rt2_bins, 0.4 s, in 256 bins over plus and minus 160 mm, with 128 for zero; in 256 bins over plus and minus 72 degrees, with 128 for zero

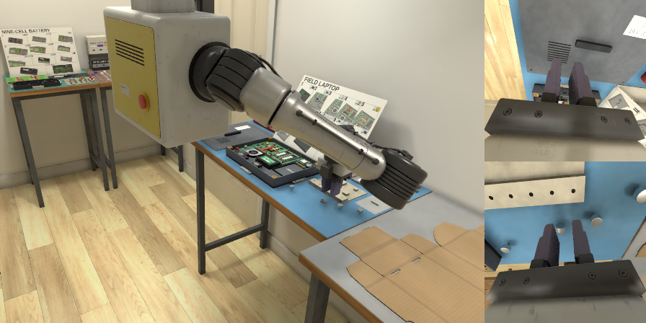R 417 -231 50, 0 0 -100, 3 -100 0, 22. L 438 392 125, 0 0 -100, 100 -8 0, 15. Base. Camera -433 -840 624, 57 70 -44, 79 -62 3

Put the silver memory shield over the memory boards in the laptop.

0 163 101 128 128 128 185 212 128 128 128 128 128 128 214 128 128 128
